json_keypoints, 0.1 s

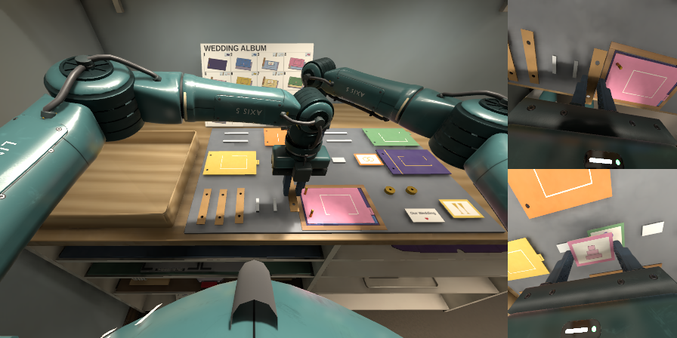R 596 -148 70, 0 1 -100, 0 -100 -1, 74. L 422 -93 69, 0 1 -100, 0 -100 -1, 19. Base. Head 0 44. Camera 112 -1 439, 72 0 -69, 0 -100 0
{"right": {"points": [596.3, -149.0, 190.2, 595.6, -101.0, 70.6, 596.0, -194.9, 69.7]}, "left": {"points": [422.3, -94.7, 188.8, 421.9, -112.7, 68.5, 421.8, -73.7, 69.0]}, "base": [0.0, 0.0, 0.000], "head": [0.001, 0.766]}

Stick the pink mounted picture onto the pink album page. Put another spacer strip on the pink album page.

{"right": {"points": [596.2, -163.3, 190.1, 595.6, -118.5, 70.4, 595.7, -206.4, 69.7]}, "left": {"points": [421.8, -112.8, 187.8, 421.9, -128.5, 67.7, 421.8, -95.6, 67.9]}, "base": [0.0, -0.1, 0.000], "head": [-0.002, 0.767]}
